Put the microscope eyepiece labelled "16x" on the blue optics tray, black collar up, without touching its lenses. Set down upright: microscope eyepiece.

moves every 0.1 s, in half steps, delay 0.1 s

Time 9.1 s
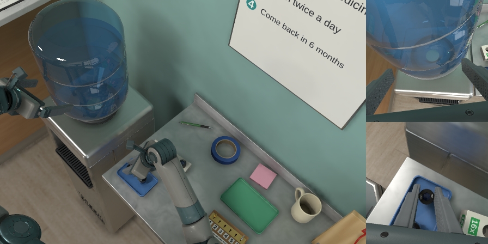C558 R468816394456588519541501591027e533794313 L416737416532573560583510445128e317714355

R499504498499500498500
hold
hold
R501504498499500498540
R501504498499500498540
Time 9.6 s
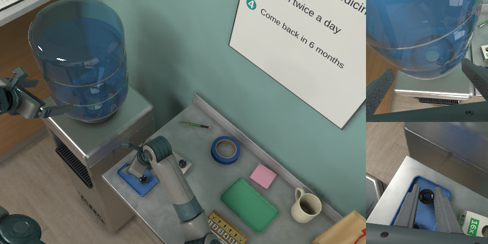C558 R468816394459589518541500591027e532792314 L416737416532573560583510445128e317714355

R501502498500500500540
R499498496500500500515
R499496496
hold
R499494498
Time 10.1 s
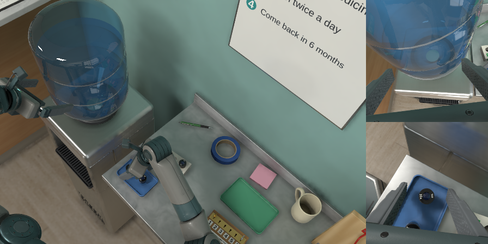C558 R468817394459590518541501591075e532792314 L416737416532573560583510445128e317714355

R503478497
R509456494e520462507
R522428488e539438508
R535408482e551428503
R543402476e554418502
